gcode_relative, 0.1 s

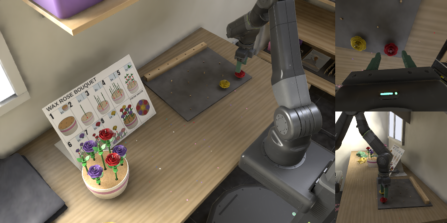R 470 -309 904, 0 0 -100, 18 -98 0, 60. Base. Camera -121 824 1988, 45 -47 -76, -72 -69 0

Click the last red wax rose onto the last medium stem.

G91 G1 X-0.5 Y0.2 Z-5.8
